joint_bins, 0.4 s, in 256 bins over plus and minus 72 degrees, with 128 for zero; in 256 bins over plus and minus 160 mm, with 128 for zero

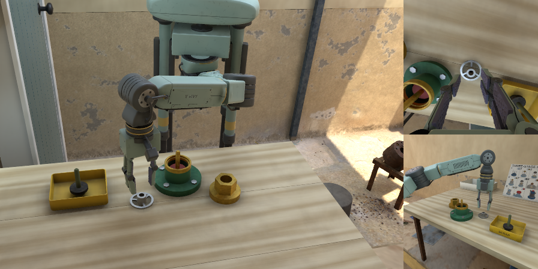R joints -26 110 80 72 73 105 -79, 792 -127 69, 0 0 -100, 49 -87 0, 42. Torso joints 523. Camera 1602 6 728, -84 1 -54, -2 100 5

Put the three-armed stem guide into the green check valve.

128 127 129 129 128 127 127 90 128
